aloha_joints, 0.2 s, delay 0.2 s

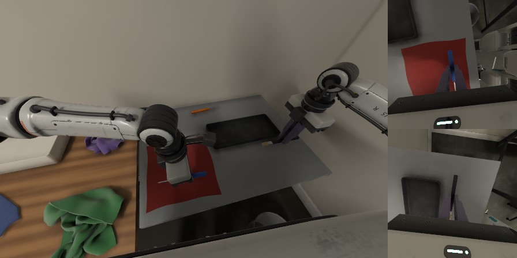R joints 34 68 -29 106 -105 100 -67, 408 -413 861, 1 0 -100, -100 -6 -1, 11. L joints 87 18 -97 118 82 -75 13, 320 -23 860, 1 -17 -98, -100 -5 0, 14. Torso joints 336. Base. Head -9 50. Camera 146 -12 1301, 64 -10 -76, -16 -99 0
[1.527, 0.320, -1.688, 2.058, 1.431, -1.304, 0.228, 0.11, 0.585, 1.195, -0.505, 1.853, -1.841, 1.754, -1.176, 0.08, 0.336, 0.000, 0.000, 0.000, -0.157, 0.871]

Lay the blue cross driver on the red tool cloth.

[1.461, 0.304, -1.774, 2.042, 1.328, -1.239, 0.248, 0.18, 0.584, 1.192, -0.508, 1.867, -1.842, 1.755, -1.162, 0.00, 0.337, 0.000, 0.000, 0.000, -0.158, 0.871]
